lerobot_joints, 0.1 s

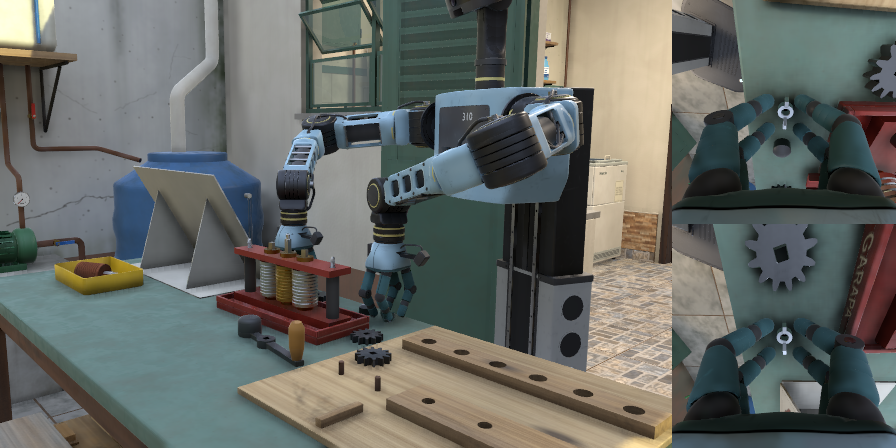R joints 87 40 -109 103 -98 70 -137, 448 -145 21, 0 0 -100, 93 38 0, 20, tips 19 -18 131, 19 18 131, -19 18 131, -19 -18 131. L joints 83 43 -108 125 -108 74 110, 339 114 22, 0 0 -100, 92 40 0, 20, tips 18 18 131, 19 -18 131, -19 -18 132, -19 18 131. Torso joints 742. Base. Camera 829 1156 363, -34 -93 -15, -94 35 0
{"right_j1.pos": 86.8, "right_j2.pos": 39.9, "right_j3.pos": -108.7, "right_j4.pos": 102.7, "right_j5.pos": -97.5, "right_j6.pos": 70.1, "right_j7.pos": -137.4, "right_grip.pos": 18, "right_thumb_x.pos": 18.7, "right_thumb_y.pos": -17.9, "right_thumb_z.pos": 130.5, "right_index_x.pos": 18.6, "right_index_y.pos": 17.9, "right_index_z.pos": 130.6, "right_middle_x.pos": -18.6, "right_middle_y.pos": 17.9, "right_middle_z.pos": 130.7, "right_ring_x.pos": -18.6, "right_ring_y.pos": -18.0, "right_ring_z.pos": 130.9, "left_j1.pos": 82.7, "left_j2.pos": 42.5, "left_j3.pos": -108.3, "left_j4.pos": 124.9, "left_j5.pos": -108.5, "left_j6.pos": 74.4, "left_j7.pos": 109.6, "left_grip.pos": 18, "left_thumb_x.pos": 18.2, "left_thumb_y.pos": 18.3, "left_thumb_z.pos": 131.2, "left_index_x.pos": 18.6, "left_index_y.pos": -17.9, "left_index_z.pos": 131.1, "left_middle_x.pos": -18.6, "left_middle_y.pos": -18.1, "left_middle_z.pos": 131.6, "left_ring_x.pos": -18.6, "left_ring_y.pos": 18.4, "left_ring_z.pos": 131.1, "t1.pos": 742.0, "forward.pos": 0.0, "left.pos": 0.0, "turn_left.pos": 0.0}

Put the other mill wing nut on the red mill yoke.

{"right_j1.pos": 86.7, "right_j2.pos": 39.8, "right_j3.pos": -108.7, "right_j4.pos": 102.6, "right_j5.pos": -97.6, "right_j6.pos": 70.1, "right_j7.pos": -137.4, "right_grip.pos": 12, "right_thumb_x.pos": 18.7, "right_thumb_y.pos": -13.9, "right_thumb_z.pos": 130.5, "right_index_x.pos": 18.6, "right_index_y.pos": 13.9, "right_index_z.pos": 130.6, "right_middle_x.pos": -18.6, "right_middle_y.pos": 13.9, "right_middle_z.pos": 130.7, "right_ring_x.pos": -18.6, "right_ring_y.pos": -13.0, "right_ring_z.pos": 130.9, "left_j1.pos": 82.7, "left_j2.pos": 42.8, "left_j3.pos": -108.4, "left_j4.pos": 124.9, "left_j5.pos": -108.5, "left_j6.pos": 74.3, "left_j7.pos": 109.4, "left_grip.pos": 12, "left_thumb_x.pos": 18.2, "left_thumb_y.pos": 13.3, "left_thumb_z.pos": 131.2, "left_index_x.pos": 18.6, "left_index_y.pos": -12.9, "left_index_z.pos": 131.1, "left_middle_x.pos": -18.6, "left_middle_y.pos": -12.1, "left_middle_z.pos": 131.5, "left_ring_x.pos": -18.6, "left_ring_y.pos": 13.4, "left_ring_z.pos": 131.1, "t1.pos": 742.0, "forward.pos": 0.0, "left.pos": -0.1, "turn_left.pos": 0.0}
